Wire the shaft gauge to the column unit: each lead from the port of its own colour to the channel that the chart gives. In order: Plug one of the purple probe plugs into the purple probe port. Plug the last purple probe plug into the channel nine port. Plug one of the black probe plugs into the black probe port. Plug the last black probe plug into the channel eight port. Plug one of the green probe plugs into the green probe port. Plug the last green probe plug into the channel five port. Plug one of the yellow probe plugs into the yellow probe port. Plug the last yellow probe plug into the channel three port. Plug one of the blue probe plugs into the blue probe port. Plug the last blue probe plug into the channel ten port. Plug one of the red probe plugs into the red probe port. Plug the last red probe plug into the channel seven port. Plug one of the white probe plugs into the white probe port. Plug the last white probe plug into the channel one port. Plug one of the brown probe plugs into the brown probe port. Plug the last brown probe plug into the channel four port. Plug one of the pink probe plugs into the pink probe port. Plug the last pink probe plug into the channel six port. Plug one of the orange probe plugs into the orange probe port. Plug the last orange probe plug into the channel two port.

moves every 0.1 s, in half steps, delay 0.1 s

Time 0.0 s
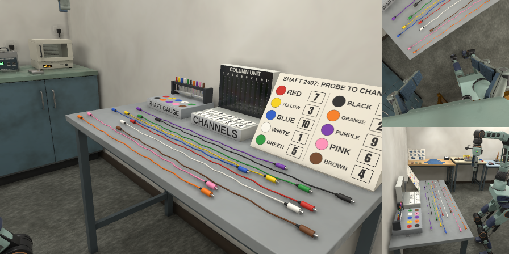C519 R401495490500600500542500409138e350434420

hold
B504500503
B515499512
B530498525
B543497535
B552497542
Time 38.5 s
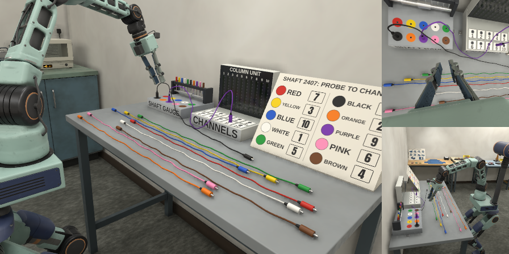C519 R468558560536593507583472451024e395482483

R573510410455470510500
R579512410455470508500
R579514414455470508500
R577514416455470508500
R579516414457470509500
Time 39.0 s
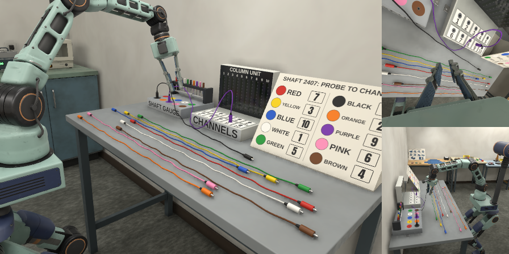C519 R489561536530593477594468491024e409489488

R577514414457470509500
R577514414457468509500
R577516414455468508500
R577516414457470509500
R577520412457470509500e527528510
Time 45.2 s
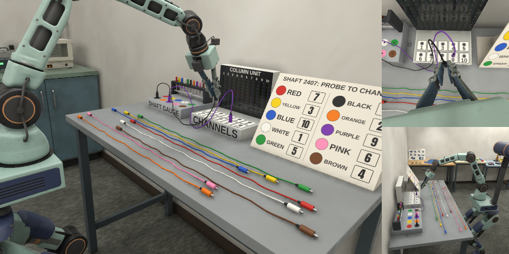C519 R525562518537584540581492443013e421477458

R534574555524514498500
R518582528
R506564506
R500536502500500498500
R498514500
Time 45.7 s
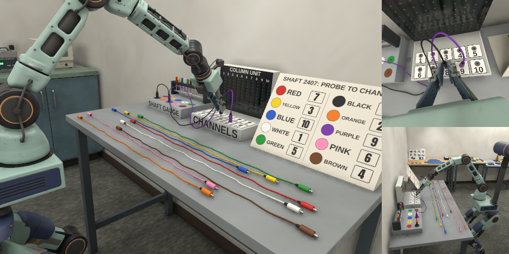C519 R531579528542577548576500435013e432484461

hold
hold
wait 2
R504502502
hold
R502506502
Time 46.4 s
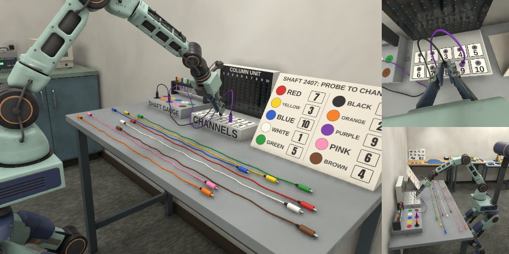C519 R531580528542577548576500435013e433485461

R502510500
R502516500e504506506
R500518500
R496524500498500502500
R498534498
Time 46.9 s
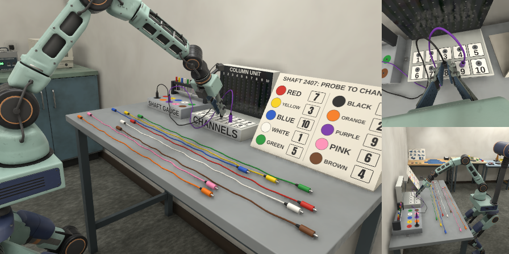C519 R531582529542576549576500435013e434486462

R498534496
R498532496496500504500
R498532496
R498532496496500506500
hold
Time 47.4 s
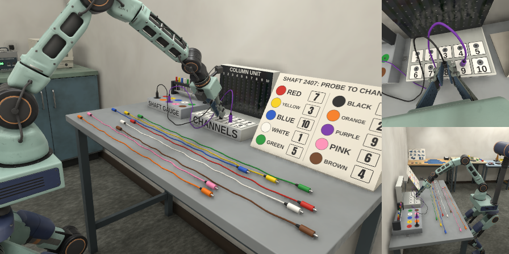C519 R531584529543576549576499435013e435486461

hold
R500522498
R500510498498500504500
R500504498
R502498498
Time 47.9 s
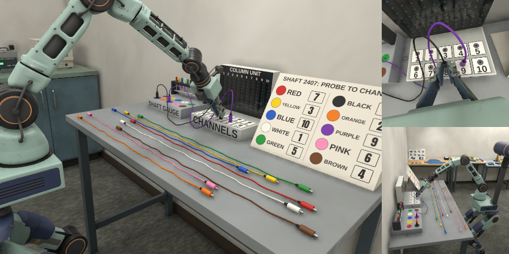C519 R531584529542576549576500435013e435486461

hold
R500498498498500500511
hold
R500498500
hold
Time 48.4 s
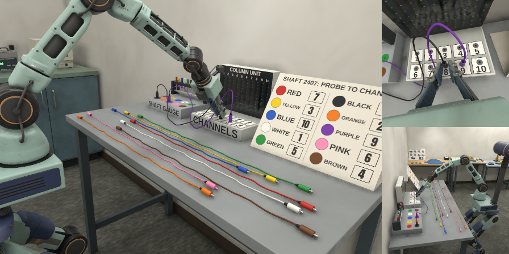C519 R531584528541577548576500435023e434486462

R498498500
R493482491
R483460483502502502500
R466432473501508508500
R450416468501514518500
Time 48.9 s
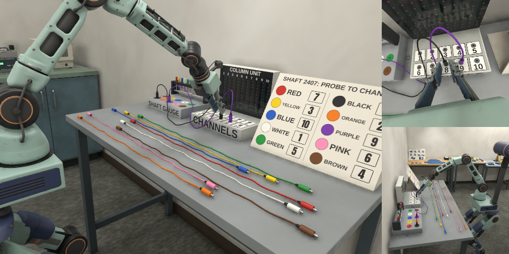C519 R529578526541578548575501434024e431483460

R440420475500522530500
R439440483499530540500
R438458493497532544500
R438468499499534544500
R437478505498534546500
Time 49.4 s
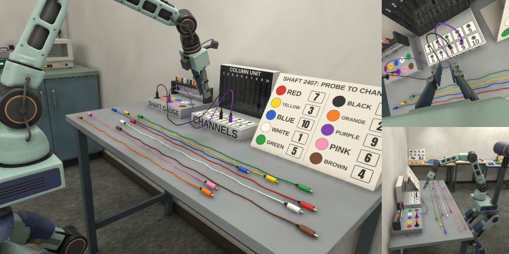C519 R513561521525588540553521418024e418476459

R437486511498534546500
R436494519500534546500
R436498523500532544500
R440504527499532544500
R443508532500532544500
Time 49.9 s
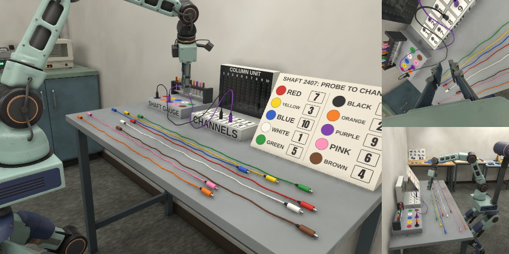C519 R495558524498594535512535407024e418478463

R445512534500532544500
R447514536500532544500
R449518538501532542500
R451522538501532542500
R451524538500532544500
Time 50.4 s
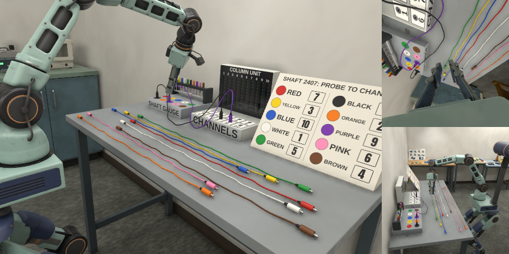C519 R479562535469586541465529411024e424483470

R453528538500532544500e514520521
R453534536500534544500
R455540539501532542500
R450558542501530540500
R448574546501528536500
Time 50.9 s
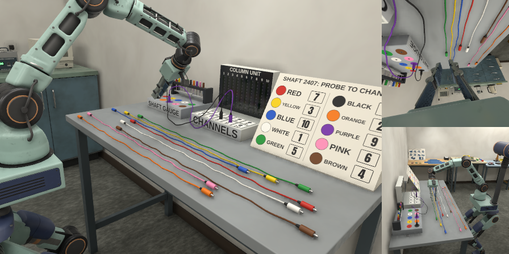C519 R467571545453572551434510425024e427487474

R454582545500518524500
R467574534499508508500
R480552521
R489530509
R496512504
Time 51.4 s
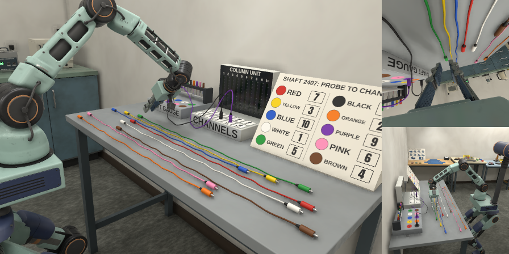C519 R458589554449564557425499433024e430494480

hold
hold
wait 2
R495502508
R487508517
R473516532
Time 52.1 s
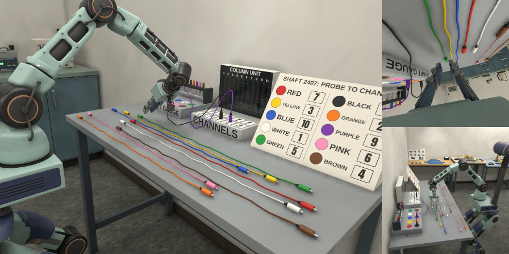C519 R457590555449564557425500433024e430494481

R467524539500502500500
R469532538e490512525
R474534530e494516524
R485528517e499514516
R493518507
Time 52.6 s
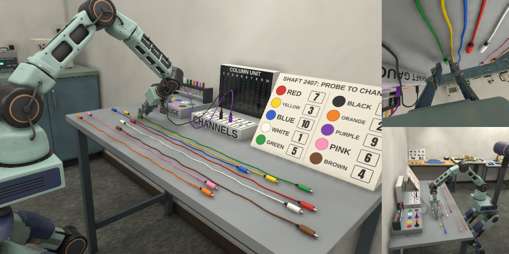C519 R449597564449564557425500434024e428497486

hold
R500502500
hold
R500502500500500500490
R500502500500500500490
R500502500500500500490
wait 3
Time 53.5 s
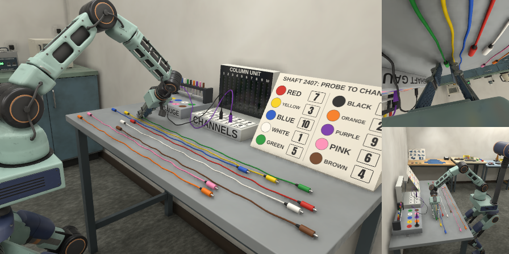C519 R448599565449564558425500434024e428498487

R500502500500500500479
hold
hold
hold
hold
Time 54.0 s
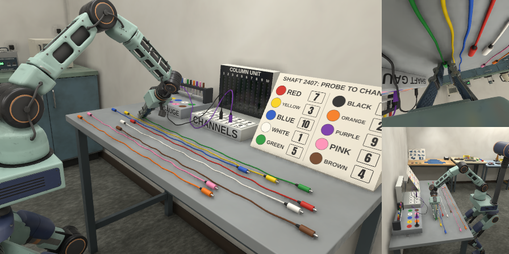C519 R448599565449564558425500434013e428498487

hold
R506480502
R512456505500498498500
R519422508499494490500
R523404512495488482500
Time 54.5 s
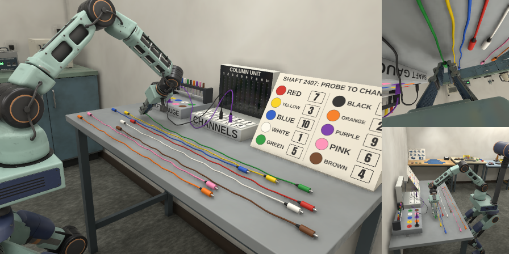C519 R450593565450565557426501433013e427497486

R525406512492480469500
R525426512493472459500
R527440514494470455500
R531450514494472455500
R535454517492472453500
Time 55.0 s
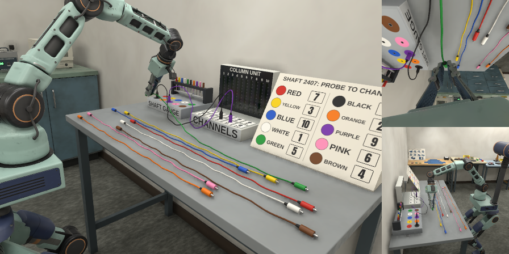C519 R458571569464583543446519418013e419490484

R537458517492472455500
R541466517492472455500
R547472520494470455500
R549480520494470455500
R551486520492472455500
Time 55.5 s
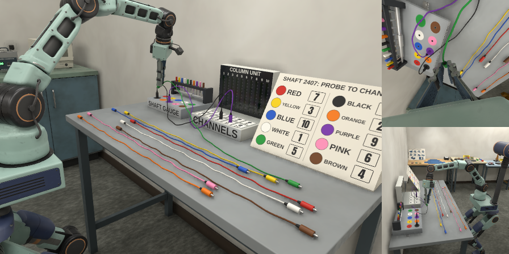C519 R469561574493595530481529406013e414492489

R551490520492472453500
R552496522494470453500
R553500520494470455500
R553504518494472455500
R551508520494472453500
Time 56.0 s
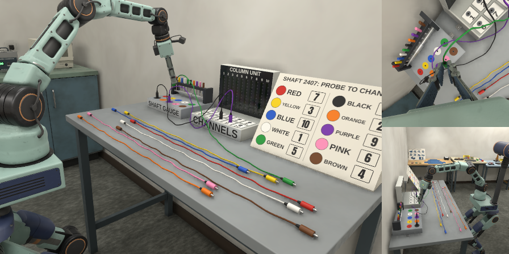C519 R484560579526593526519522404013e409495494

R553514520492472453500e467506515
R561530521492472455500e474514522
R565548521493474459500e488522523
R549568514496484474500
R525576508499494488500
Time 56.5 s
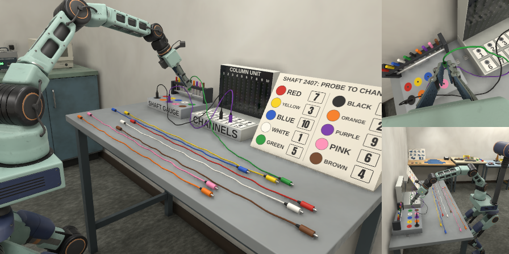C519 R499568585554579530548501412013e404498499

R510560503500498496500
R502536498
R500514498
hold
hold
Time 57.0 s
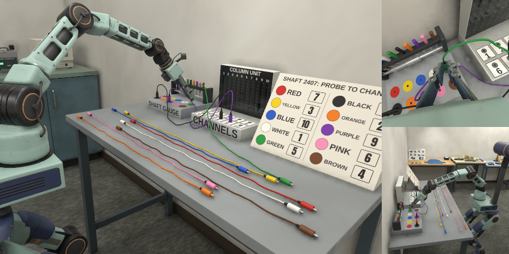C519 R502579586556577531549500413013e404502502

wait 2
R498504498
R496508496
R498510498
R500510500
R500514500
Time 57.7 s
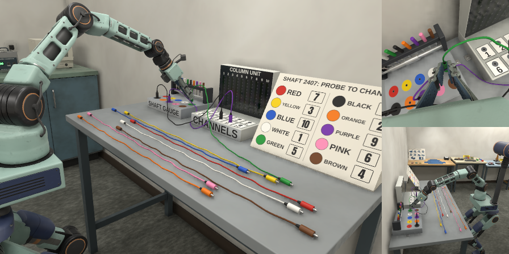C519 R501581585556577531549500413013e404502502

R500518500
R500524500
R498532498
R496538498498500504500
R496542498
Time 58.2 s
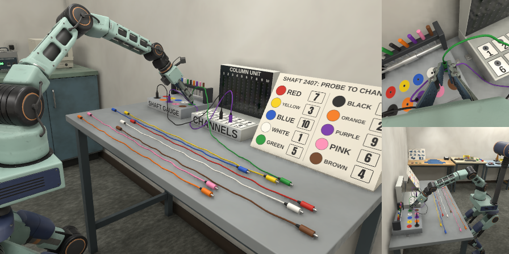C519 R501584585557576533549501413013e404503503

hold
hold
R496532498493500507500
hold
hold
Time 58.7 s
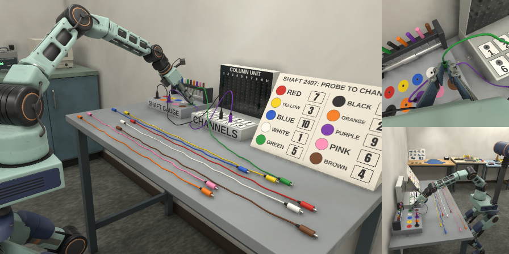C519 R501585585556576533549501413013e404504503

R498520498496500504500
R498508498
R500502498498500504500
R500498498498500502500
R500496500
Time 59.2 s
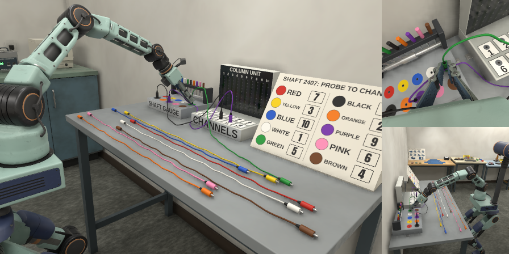C519 R501585585556577532549500413013e404504503

R498496500500500500511
hold
hold
R500502500
R500498498
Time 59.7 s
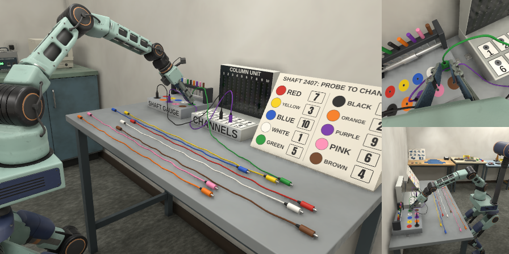C519 R501584585556577532549500413024e404503503

R491482493
R479462486
R468436467498500500500
R468418443496498502500
R479422416490494503500
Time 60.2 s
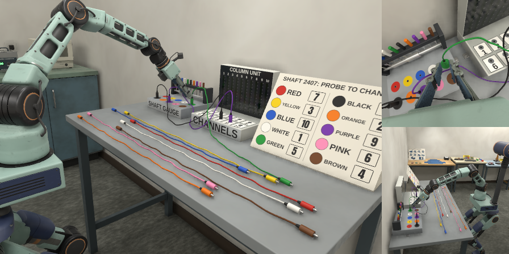C519 R497576581556577532550500413024e400497498

R494438395482488505500
R509458382469478508500
R520472379461472511500
R527484384457470511500
R533488388457468511500
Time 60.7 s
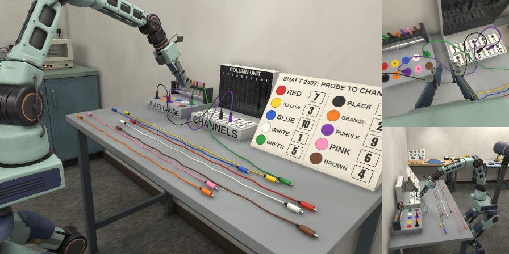C519 R496561554548585523563485424024e401480479

R537492393457468513500
R541496393455468512500e536510499
R544502397455468510500
R548506399455468510500
R554510398457470511500
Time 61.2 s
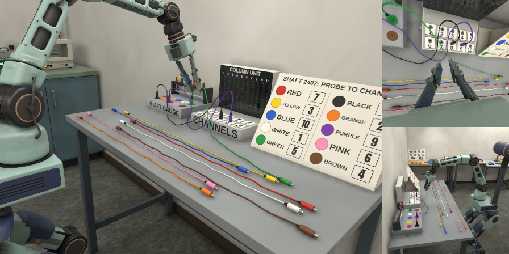C519 R506558525536593500584468457024e411480474

R556512402457470509500
R556514406457468509500
R556514406457468509500
R558514402455468510500
R556514406457468509500
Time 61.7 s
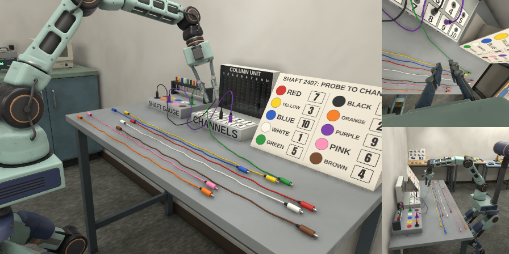C519 R522562497532591472594467499024e423487476

R558514406457468509500
R556514406457470509500
R558518402457468509500
R558520400459468509500e521522508
R560528398463472507500e526524506
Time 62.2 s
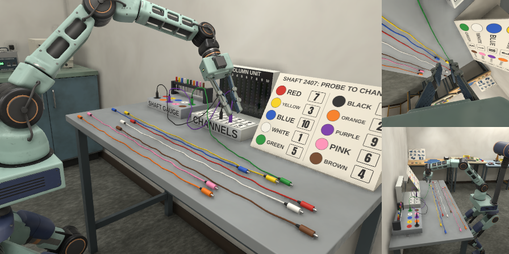C519 R537566471536577448591483538024e432493477

R562540401467476505500
R558558404478484504500
R551574416488490501500
R541578439
R529572458500498498500
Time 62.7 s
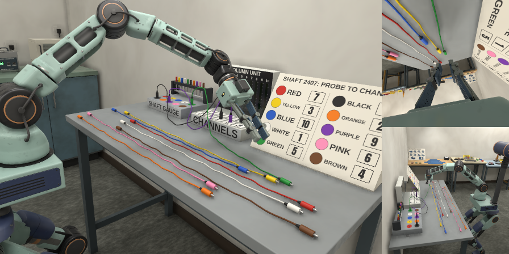C519 R554579445543565437582500557024e443502477

R518552477
R509530489
R502512496
hold
hold
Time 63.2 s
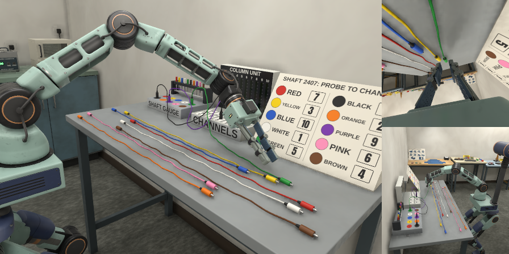C519 R558592438544564437582500557024e448509476

hold
hold
R504504494
R511506483500498500500
R522514470500496500500
R529518460500496500500
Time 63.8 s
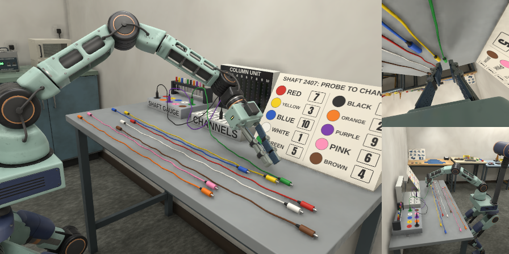C519 R560592436545564438581500558024e449509476

R529526462
R522528470500498500500
R514524481
R507518493
R504518500
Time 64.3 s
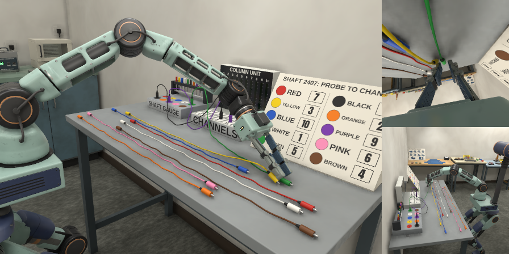C519 R566597428546564438580500559023e456514472

R506516504
R507516507
R507518507
R506520504
R504524504
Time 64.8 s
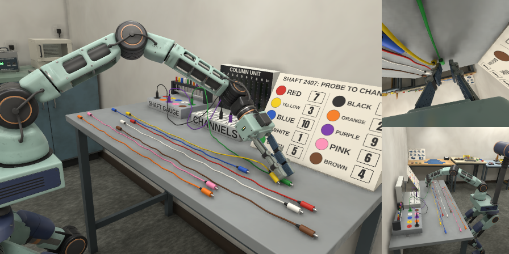C519 R567597428546563437581500559024e456516471

R504526504
R504528504
hold
R504528504504498500476
hold
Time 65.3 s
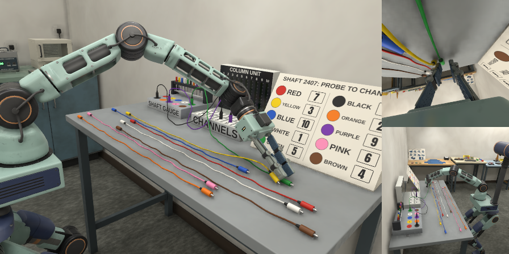C519 R567597428546563437581501559024e457516472

hold
R506530506506500502500
hold
hold
hold
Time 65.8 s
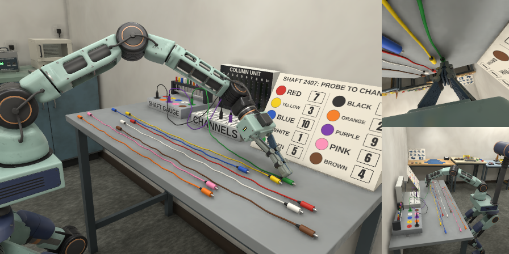C519 R568597428546563437580500559000e457517471

hold
R498516502504500502524
R500502502
R500488502
R496476502
R481466515
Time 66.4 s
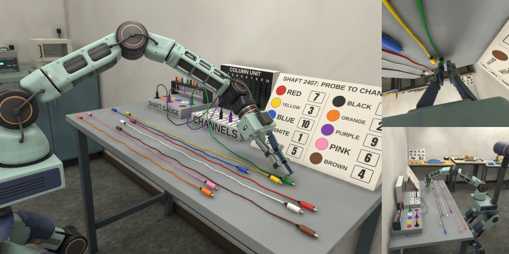C519 R568596429546564438580500559018e457515471

R463470531
R455484541
R455498537
R468504528
R483504517
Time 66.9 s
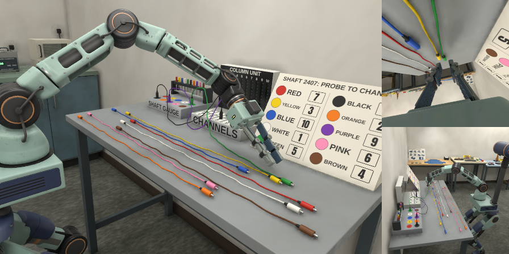C519 R559591436546564439580500560024e448507475

R492502505
hold
R500500500
hold
hold
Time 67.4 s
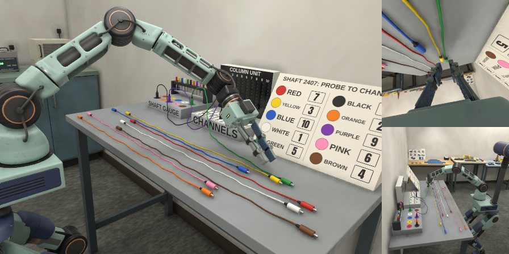C519 R557591438546564438580500560024e447506476

hold
R507504493
R515508483
R528514472
R537518463
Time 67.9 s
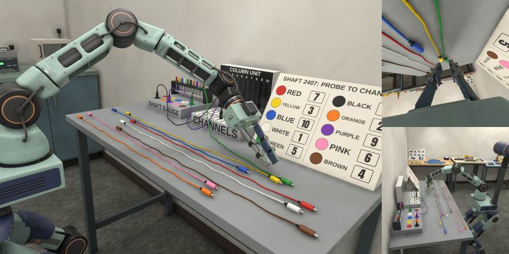C519 R559592436546564438580500559024e448507475

R535526463
R529530468
R518526481
R507522491
R506522496
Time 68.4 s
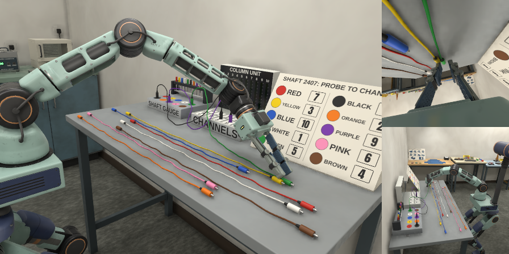C519 R566597429546564438580500559023e456514471

R510522499502500502500
R512518503
R511512507
R507514507
R504518502
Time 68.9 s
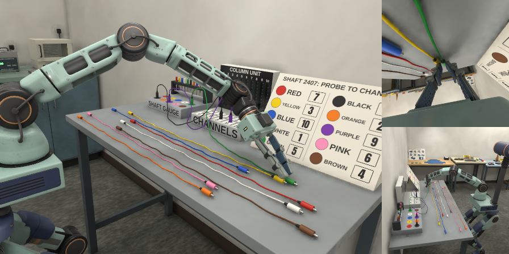C519 R569598430545564438581500559022e458517470

R502522500
R500524500
hold
R502522500502500502475
hold
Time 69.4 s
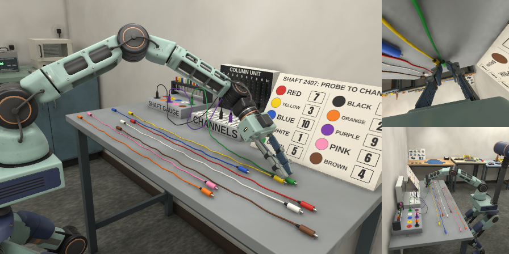C519 R569599429545564438581500559022e458517471

hold
hold
hold
hold
hold
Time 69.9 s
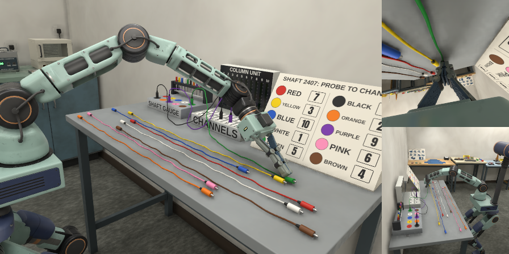C519 R569599431546564438580500560000e458518471

hold
R500510496502500500524
R500500500
R500488500
R496476502
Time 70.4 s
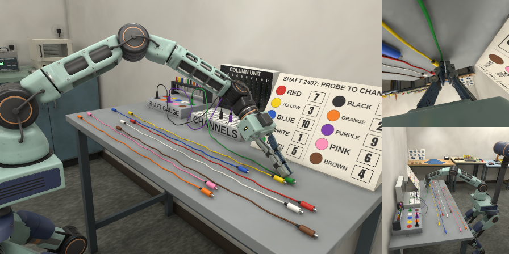C519 R569598431546564439580500560012e458517471

R481466511e479474512
R464466523
R453476530
R454492528
R466500521
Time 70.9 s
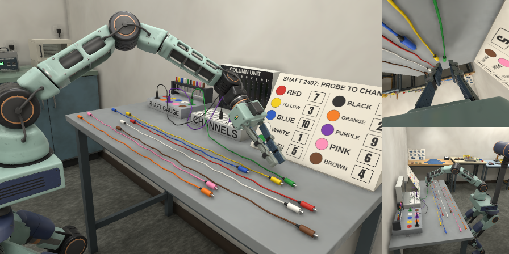C519 R561591436546565439580499560024e451509474

R481502513
R492502503
hold
hold
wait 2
R508502495500504500500
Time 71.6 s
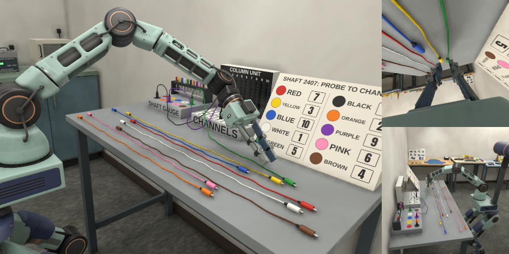C519 R557591438546564439580500560024e447507476

R519506485500510500500
R534514473500520502500
R543518465500526500500
R541526463500516500500
R535530467498506500500
